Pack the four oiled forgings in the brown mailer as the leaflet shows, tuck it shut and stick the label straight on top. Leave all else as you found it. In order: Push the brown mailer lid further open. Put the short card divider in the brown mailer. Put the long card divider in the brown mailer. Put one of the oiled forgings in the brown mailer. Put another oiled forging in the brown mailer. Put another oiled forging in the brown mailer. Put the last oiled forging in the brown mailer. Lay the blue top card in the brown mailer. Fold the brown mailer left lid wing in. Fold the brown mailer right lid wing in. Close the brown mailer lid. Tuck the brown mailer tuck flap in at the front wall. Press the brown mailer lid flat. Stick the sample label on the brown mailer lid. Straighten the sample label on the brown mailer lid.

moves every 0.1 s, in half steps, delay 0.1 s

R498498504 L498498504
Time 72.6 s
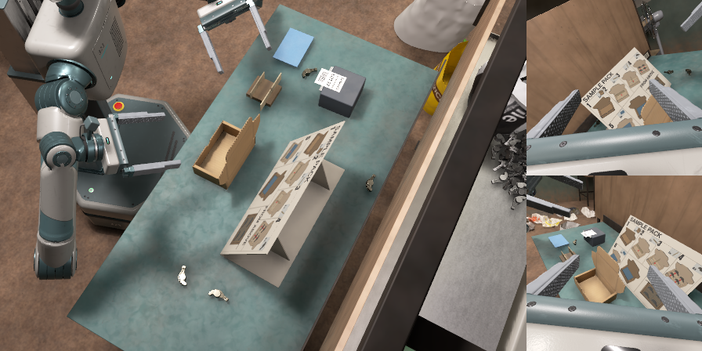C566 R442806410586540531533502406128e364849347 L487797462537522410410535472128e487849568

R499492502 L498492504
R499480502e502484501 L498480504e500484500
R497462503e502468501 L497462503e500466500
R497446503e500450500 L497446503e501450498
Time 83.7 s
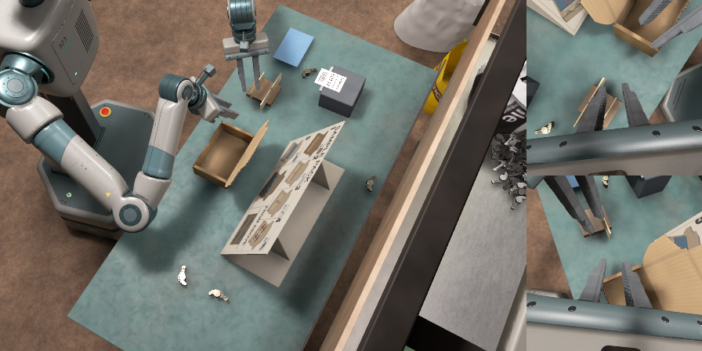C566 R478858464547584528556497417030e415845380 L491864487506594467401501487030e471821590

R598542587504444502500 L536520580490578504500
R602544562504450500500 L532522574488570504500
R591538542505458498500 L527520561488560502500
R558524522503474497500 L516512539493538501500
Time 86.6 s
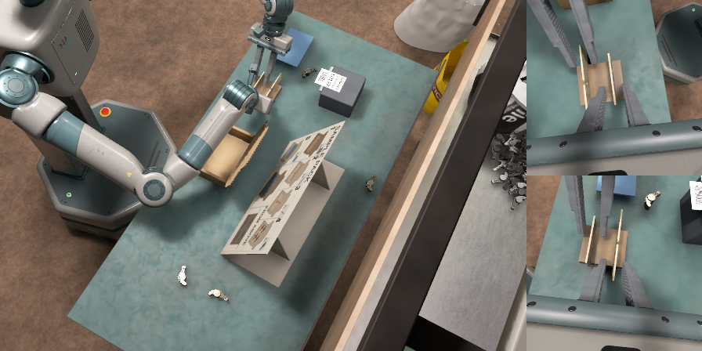C566 R501881484527584547587500451030e424850397 L497881504479591463413500549027e465831600

R498498499500500500500
hold
hold
hold
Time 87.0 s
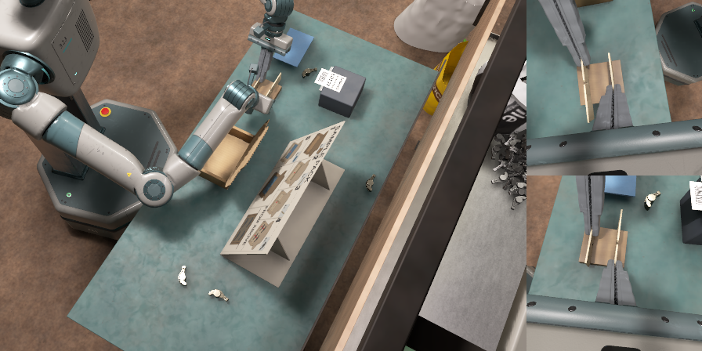C566 R501881484527584547587500451002e424850397 L497881504479591463413500549002e465831600

R496462498 L498464499
R494426493 L494436498501496498500
R478398469 L484432487505476498500
R459394442 L469454476512450498500
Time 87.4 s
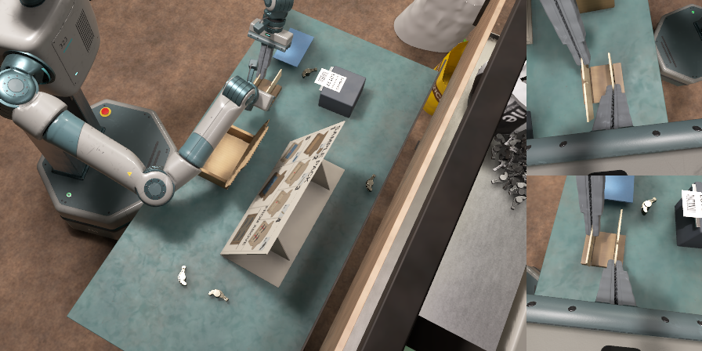C566 R501873484527584547587500451002e425848397 L497874504481591463412500547002e465829600

R443402413 L460472466515434500500e505476498
R435416397 L456480464515428500500e508476490
R425444384 L456482464511426500500
R421470378 L456486464509424499500
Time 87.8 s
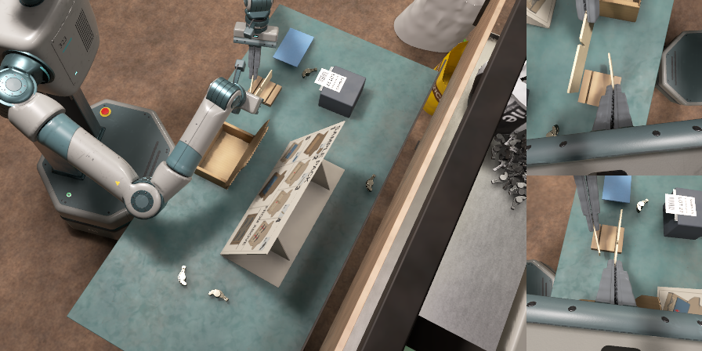C566 R491857469528584547587499451002e421839385 L491869499495594466400498509002e466824600

R417490372e408510403 L456488464505424498500
R417504372 L456488464502424494500
R418528375 L456488464498424495500
R423548383 L456488464494424493500
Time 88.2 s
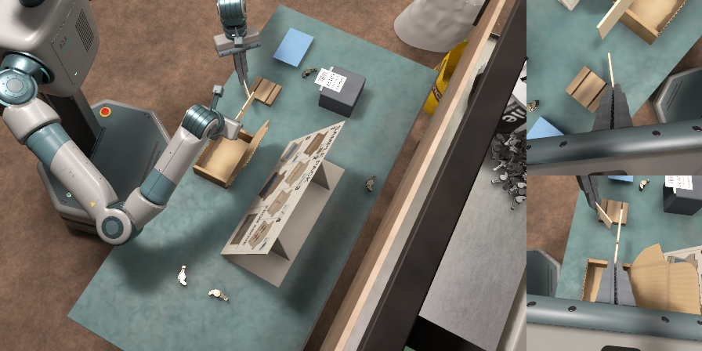C566 R477855446528584547587499451002e405840368 L483867492512595471407501463002e469822596

R432560398 L456486464492424492500
R446558417 L458486465489424491500
R465540449 L463486469488432493500
L469490476490442494500
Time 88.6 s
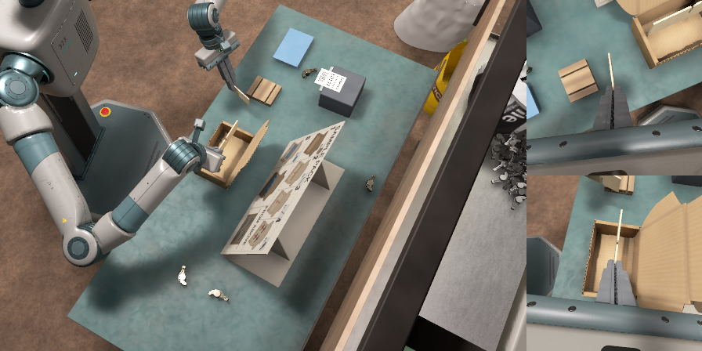C566 R466865429527584548587500451002e385843355 L476865486530592476433502425002e472822585

R495504496 L479492487493464495500
hold
L496498500498494499500
hold
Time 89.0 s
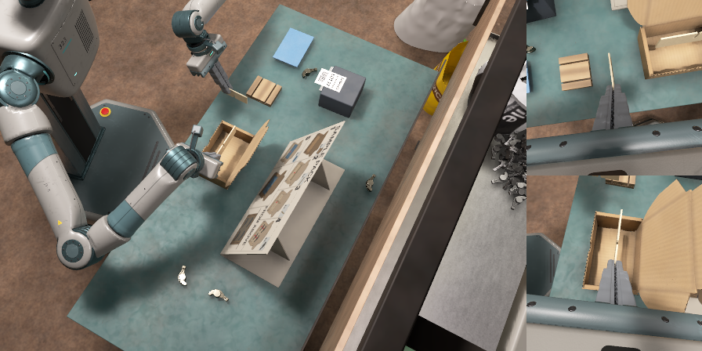C566 R465867427527584547587500451002e381844353 L473864483537591479450500413002e473824575

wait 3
R498498504 L498498504
L498498506
hold
hold
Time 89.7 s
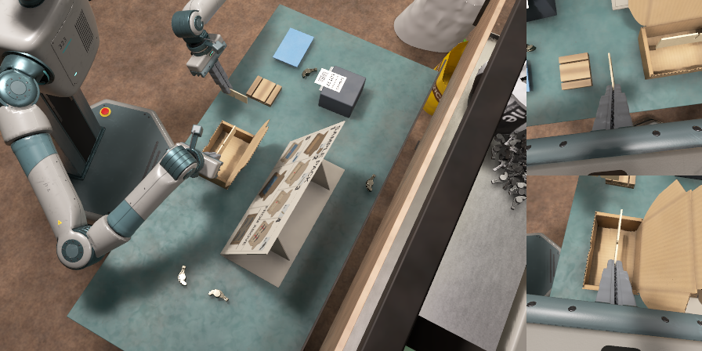C566 R465867427527584547587500451002e381844353 L473864483537591479451500413002e473824575

hold
R499516502
R499536502500498500500 L499498497
R498550504 L498498469e506486466
